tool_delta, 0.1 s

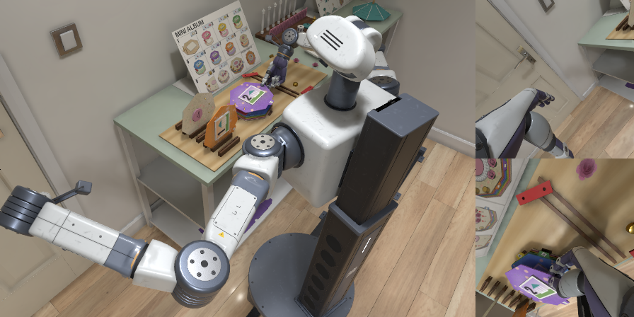R 117 850 1239, -61 25 -75, 15 97 19, 0, tips 15 43 123, 23 53 125, 6 53 125, -10 43 56, -22 42 51. L -410 702 447, 0 100 0, 58 0 -81, 96, tips 15 12 123, 21 -106 124, 4 -106 125, -13 -107 122, -28 -104 102. Base. Camera 925, 1 72 69, 100 -1 0

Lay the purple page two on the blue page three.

R500503500t509547465i494474484m497474482r500499501l501499501 B500500500
